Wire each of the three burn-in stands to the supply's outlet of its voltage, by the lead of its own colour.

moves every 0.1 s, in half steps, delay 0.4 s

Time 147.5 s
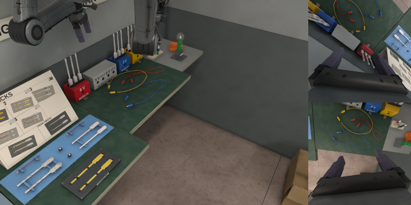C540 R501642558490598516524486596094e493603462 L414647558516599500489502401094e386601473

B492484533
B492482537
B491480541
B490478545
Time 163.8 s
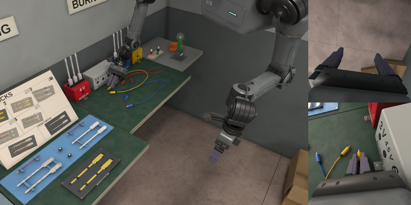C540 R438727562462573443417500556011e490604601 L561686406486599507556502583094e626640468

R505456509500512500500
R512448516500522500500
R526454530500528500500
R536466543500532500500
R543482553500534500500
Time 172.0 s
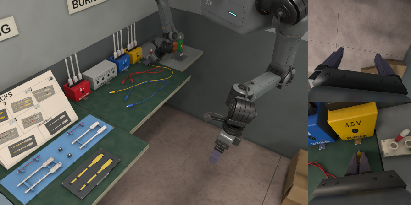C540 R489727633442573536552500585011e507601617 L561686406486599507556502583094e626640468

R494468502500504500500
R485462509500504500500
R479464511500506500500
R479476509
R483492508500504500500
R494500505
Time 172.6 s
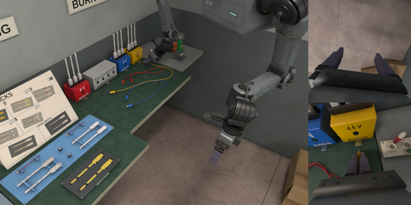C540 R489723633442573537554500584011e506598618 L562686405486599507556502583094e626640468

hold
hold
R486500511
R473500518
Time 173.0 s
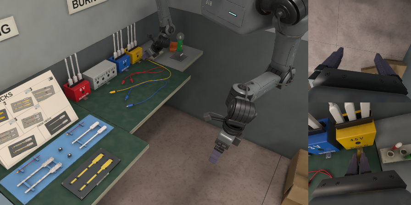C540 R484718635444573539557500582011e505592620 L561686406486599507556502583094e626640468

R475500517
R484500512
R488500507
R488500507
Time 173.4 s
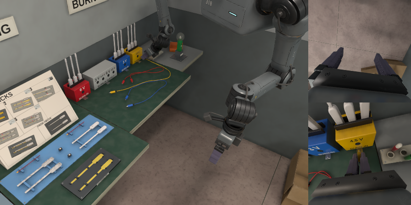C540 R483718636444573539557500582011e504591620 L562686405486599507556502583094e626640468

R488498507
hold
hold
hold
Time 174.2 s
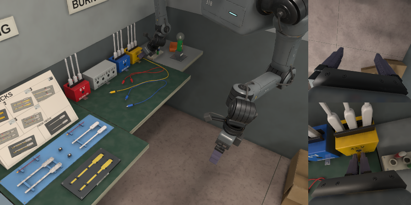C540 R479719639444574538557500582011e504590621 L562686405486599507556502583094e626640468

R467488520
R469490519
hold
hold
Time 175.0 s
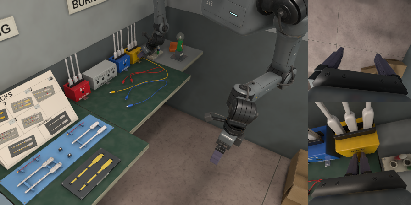C540 R477718640446575537557500582011e503588621 L562685405486599507556502583094e626640468

hold
R500500500
hold
hold
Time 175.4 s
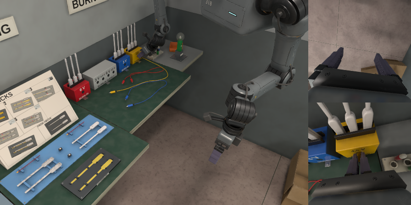C540 R477718640444573539557500582011e504590621 L561686406486599507555502583094e626640468

hold
R502500499500500500521
hold
hold
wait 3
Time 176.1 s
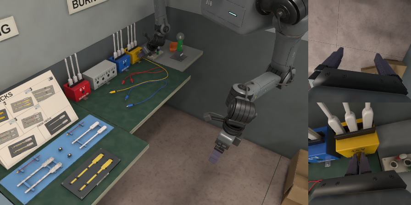C540 R478718640444573539557500582011e504590621 L561686406486599507556502583094e626640468

hold
hold
hold
hold
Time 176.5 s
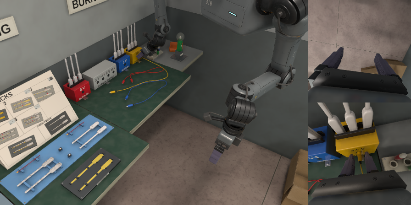C540 R478718640444573539557500582032e504590621 L561686406486599507556502583094e626640468

R498500501
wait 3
R505488494
R508476481500498500500
R502470460500492500500
R491472436500486500500
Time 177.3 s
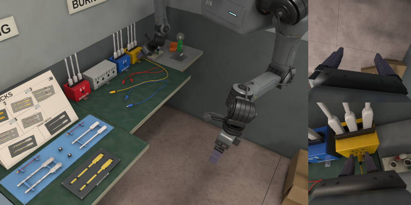C540 R478718640444573539557500582032e504590621 L561686406486599507556502583094e626640468

R479484413501480502500
R470496399501476502500
R465500393500474503500
R464500394500474503500
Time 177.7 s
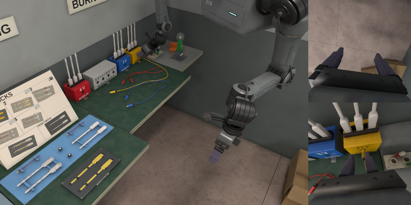C540 R478713633442573536553500585032e503586622 L561686406486599507556502583094e626640468

R464502394501474502500
R464502394501474502500
R465502393498474501500
R467502394498474501500
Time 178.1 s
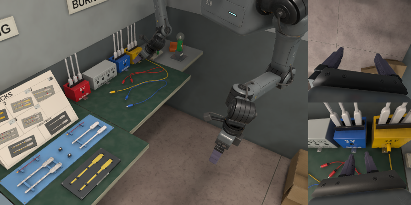C540 R472712611436572525537500593032e502588620 L561686406486599507556502583094e626640468

R465502396500474503500
R464502394500474503500e478524471
R464504394500474500500
R464504397500474500500
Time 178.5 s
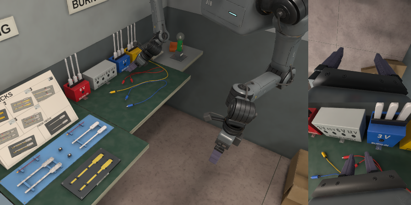C540 R464712587431572512518500598032e500594616 L561686406486599507556502583094e626640468

R471508414500478503500
R478514431500482503500
R488518459500488500500
R494516482
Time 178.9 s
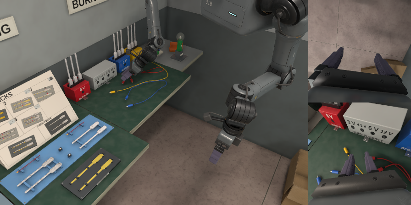C540 R456713564429571499498500600032e496600610 L561686406486599507555502583094e626640468

R499510496
hold
hold
R495504504500494500500
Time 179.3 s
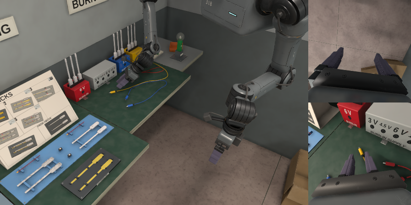C540 R451716551429570491486500599032e493605604 L561686405486599507556502583094e626640468

R488508504500486500500
R482512506500480500500
R480516503500476500500
R478520501499474498500
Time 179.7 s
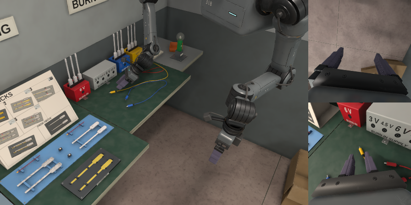C540 R451717550429570490486500599032e493606604 L561686406486599507556502583094e626640468

R480522500499476498500
R482524499500486500500
R484528495
R488524494
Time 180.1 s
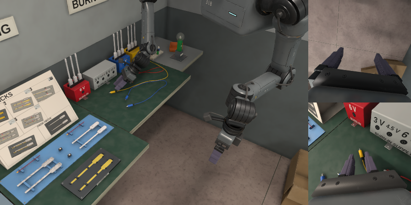C540 R447720551432570479470500595032e493605604 L561686406486599507556502583094e626640468

R493514498500500500500
hold
hold
hold
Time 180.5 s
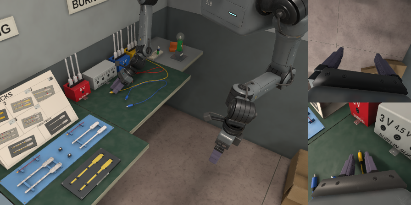C540 R443726551434570473462500592032e492607601 L561686405486599507556502583094e626640468

R500500500500500500468
hold
hold
hold
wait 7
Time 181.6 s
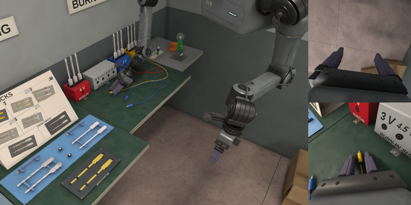C540 R443727550434570472462500592031e492608600 L561686406486599507556502583094e626640468

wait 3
R500488500500502500500
R500474500500504500500
R500468503500512500500
R500468503500522500500
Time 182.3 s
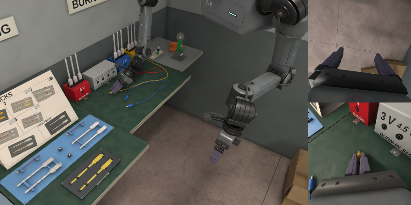C540 R443727550434570472462500592011e492608600 L561686406486599507556502583094e626640468

R501470502500528500500
R501474502500532500500
R499474506500534500500e495496496
R499476508500534500500
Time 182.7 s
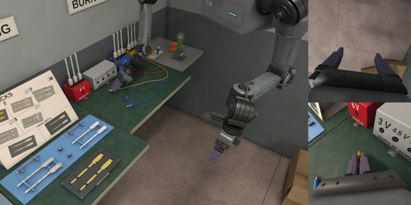C540 R443722551433570476466500594011e492605603 L561686406486599507556502583094e626640468

R498482514500534500500
R500490520500532500500
R500494523500532500500
R500498526501534502500
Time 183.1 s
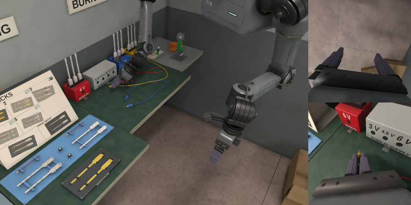C540 R443716551430570492489500599011e492603604 L562686406486599507556502583094e626640468

R497502525501534502500
R497506525500534500500
R491508522499534498500
R487510520500532500500
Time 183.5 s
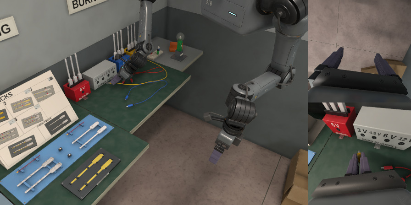C540 R443713556430570510514501599011e492604603 L562686406486599507556502583094e626640468

R487512515502528499500
R489512511502522499500
R489510509500514500500
R490508507500510500500
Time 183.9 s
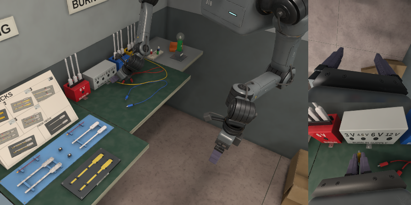C540 R442714561434570528540501592011e494608602 L562686406486599507556502583094e626640468

hold
hold
hold
hold
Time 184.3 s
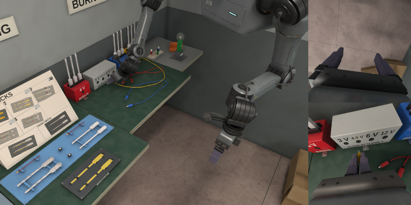C540 R439717564440570539555500584011e497613600 L561686405486599507556502583094e626640468

R485504509
R472506519
R470504520
R475502517
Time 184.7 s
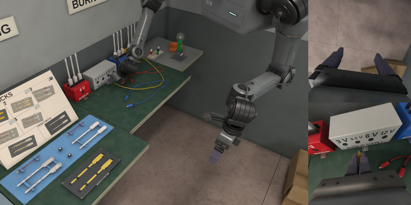C540 R438717564441570540557500582011e497614599 L561686406486599507556502583094e626640468

R481502512
R487500510
R490498507
R489498509
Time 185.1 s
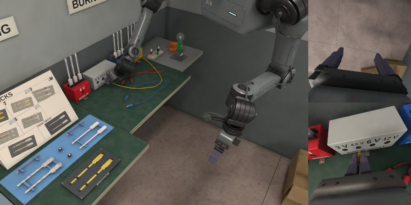C540 R433718568441570540557500582011e497614599 L561686406486599507556502583094e626640468

R489498509
hold
hold
R487496510
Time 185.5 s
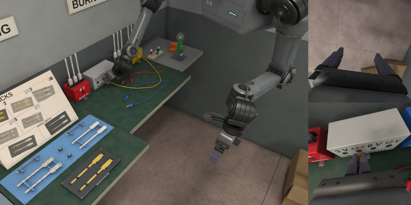C540 R431719569442571540556500583011e497614599 L562686405486599507556502583094e626640468

R486494511
R481492515
R476492518
R473490521
R470490523
hold
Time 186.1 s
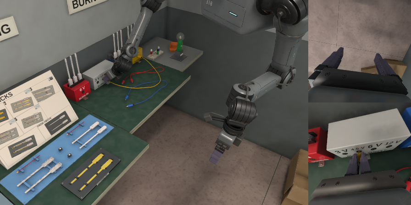C540 R431718570442571540556500583011e497613600 L562686405486599507556502583094e626640468

R475490520
hold
hold
R490494507
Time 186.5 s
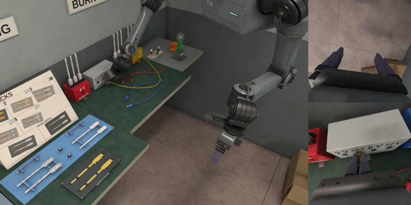C540 R430718570443572539556500583011e497613600 L562685405486599507556502583094e626640468

R502500499
R503500498
R503500498
hold
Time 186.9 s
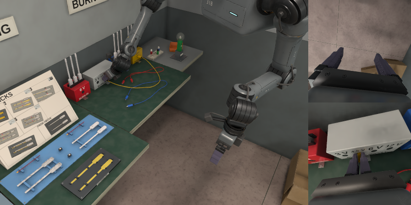C540 R429718570443572539556500583011e497613600 L562685405486599507556502583094e626640468

hold
R503500498500500500521
hold
hold
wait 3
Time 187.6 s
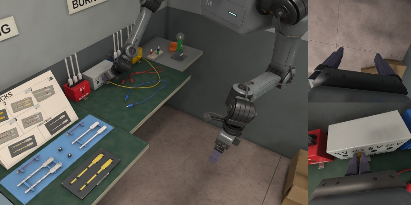C540 R429718570441570540556500583011e497614599 L561686406486599507556502583094e626640468

hold
hold
R506490498500498500500
R512478496500494500500
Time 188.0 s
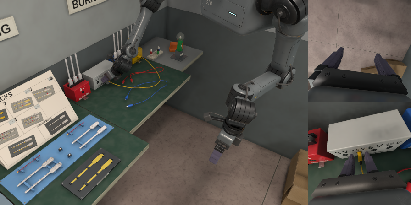C540 R430718570441570540556500583032e497614599 L561686406486599507556502583094e626640468

R516476498500486500500
R522480499499476498500
R524484502499468498500
R522490506499466498500
R523494507499464498500
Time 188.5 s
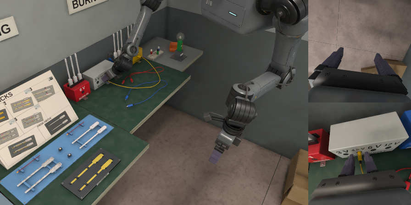C540 R431716570440570539555500584032e497612601 L561686405486599507556502583094e626640468

R522496506500462500500
R523498507500462500500
R522500509499464498500
R522502509499464498500
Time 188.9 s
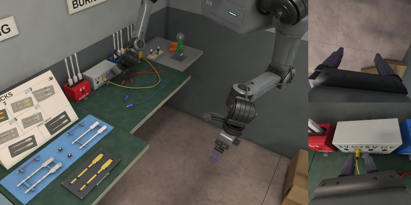C540 R436712570434571525535500594032e495603608 L561686406486599507556502583094e626640468

R522502509500464500500
R523502507500462500500
R522500509500462497500
R522500509500464497500
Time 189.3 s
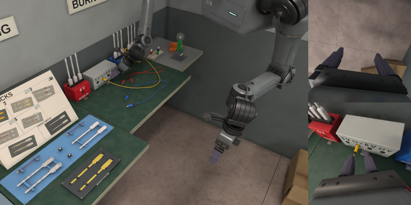C540 R441712572430572505507500600032e496597612 L561686406486599507556502583094e626640468

R519500508500464500500
R523502507500464500500
R522502509499464498500
R520502510500462497500
